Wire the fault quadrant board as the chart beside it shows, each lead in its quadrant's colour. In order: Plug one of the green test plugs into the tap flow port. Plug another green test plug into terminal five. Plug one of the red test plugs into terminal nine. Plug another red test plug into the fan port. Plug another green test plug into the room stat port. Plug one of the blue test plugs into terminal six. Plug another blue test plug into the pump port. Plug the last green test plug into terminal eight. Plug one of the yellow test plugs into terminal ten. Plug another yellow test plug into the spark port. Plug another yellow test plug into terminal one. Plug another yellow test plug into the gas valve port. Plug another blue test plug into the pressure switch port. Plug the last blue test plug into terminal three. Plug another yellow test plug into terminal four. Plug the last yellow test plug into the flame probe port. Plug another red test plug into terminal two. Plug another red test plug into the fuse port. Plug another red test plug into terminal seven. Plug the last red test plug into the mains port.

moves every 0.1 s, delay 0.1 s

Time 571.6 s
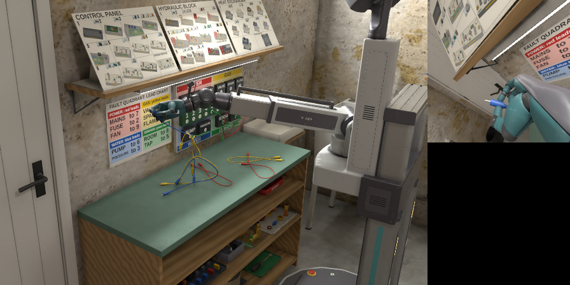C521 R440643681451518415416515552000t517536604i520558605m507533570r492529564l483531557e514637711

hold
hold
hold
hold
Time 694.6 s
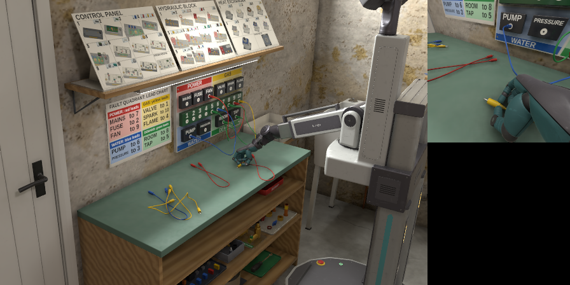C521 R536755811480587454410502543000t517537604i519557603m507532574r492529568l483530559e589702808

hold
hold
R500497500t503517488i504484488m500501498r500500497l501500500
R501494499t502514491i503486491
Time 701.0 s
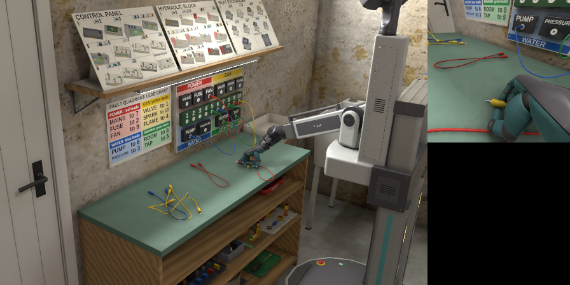C521 R547755805487587452405502530006t517530604i518566605m506537587r492531578l482532570e597702808

R496501501500491499500t500504500i501496499
R497504502500493500500t500505500i501495499
R498506501i501495499
R499506500i500496500
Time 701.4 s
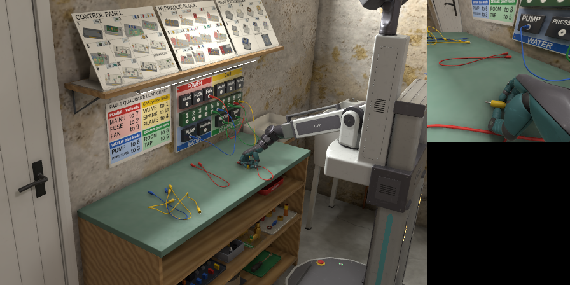C521 R547756806492587451402503522002t517533604i519562604m506537587r492531578l482532570e594703811

Rt500501500i500501500
R499504500t500504497i501494497m500499499r500500498l500500499
Rt501512493i503487492m500498496r500499496l501500497
R499503500t502518489i504482488m500498496r500499496l502499496
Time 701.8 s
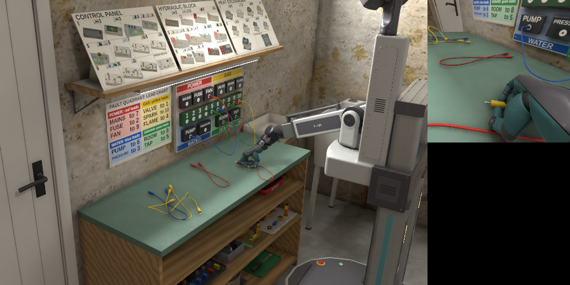C521 R547756806492587452402502521000t518534604i519560603m506536586r492531577l482532570e594703811

Rt502518490i504483489m500498496r500499496l502500496
R500502500t501519489m500498496r500499496l502500496
Rm500499496r500499496l501499496
Rt501519488i503485491m500499496r500499496l501499496
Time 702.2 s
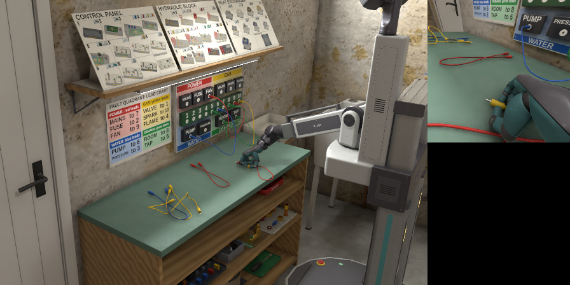C521 R547756806492587452402503521000t519535604i520556601m506533581r492530573l483531564e594703811

Ri503484490m500499496r500499496l500499496
Rm500499496r500499496
Rt501519487m500499496r500499496
Ri503483489m500499496r500500496l501501499
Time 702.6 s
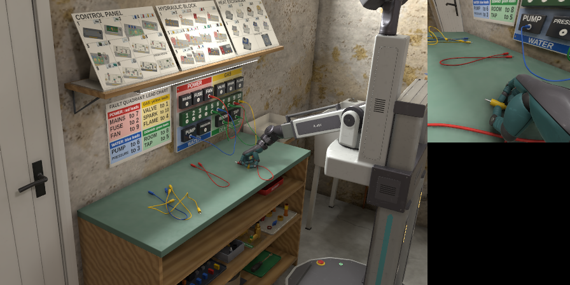C521 R547756806492587451402503521000t519536604i520557602m507532576r492528568l483530559e594703811

hold
Rm500500497l500501499
hold
Rm500501498r500500497
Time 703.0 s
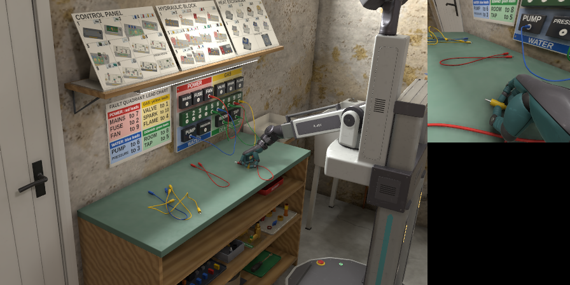C521 R547756806492587451402503521000t519536605i520557602m507531572r492528566l483531557e594703811

R499501500t501516489i503486491
R499496500t500513491i502488493l501500500
R500488501t500511493i502490495
R500477503500502500500t500509494i501492496
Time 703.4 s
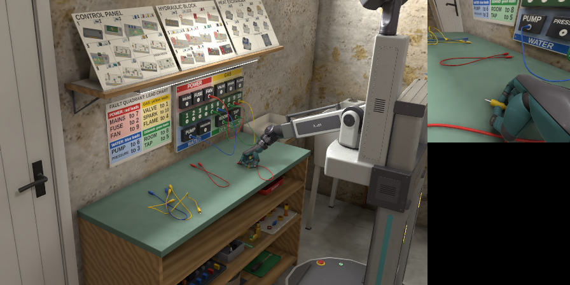C521 R547755806492587451402503521000t518536605i519557603m507532570r492528564l483531557e594702811

R499469508501505500500t500505496i501495498
R499464516502510499500t500504497i501496498m500500501r499501499l500500502
R499463524502515499500m500500503r499501500l501500503
R499463530503518499500i501495497
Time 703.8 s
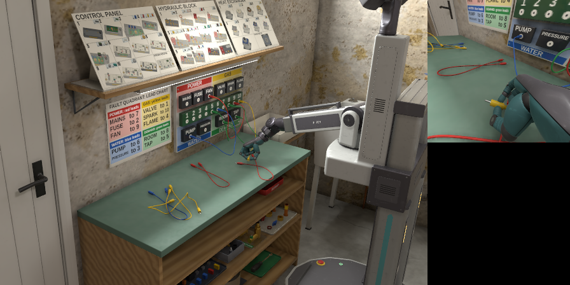C521 R546743809489588453404503529000t518536605i519558604m507532570r492528564l483531556e595692810

R500466533504519499500t500505496i501494497l501500502
R500468535505519499500i501493497m500500499r500500498l500500501
R501469536506519499500t500506496l501500500
R501470537506519499500t500507496i501493496m500500498
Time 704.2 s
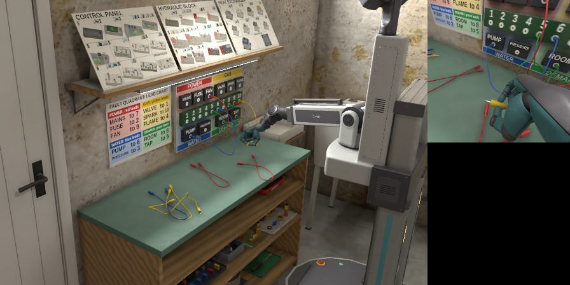C521 R546728823479590462415502553000t518536605i519558604m507532572r492529565l483531558e598679811

R501472536506519500500
R501473535507518500500
R501474534507518500500
R501474534508519500500
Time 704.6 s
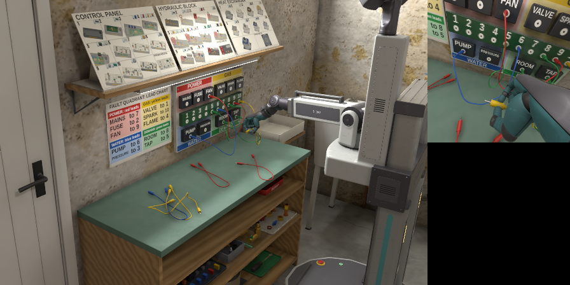C521 R547716838471593477433497574000t517536605i519558604m507532570r492529565l483531557e598668813

R502476532508519500500
R501476530508518500500
R501477530508519501500
R500478529508519501500
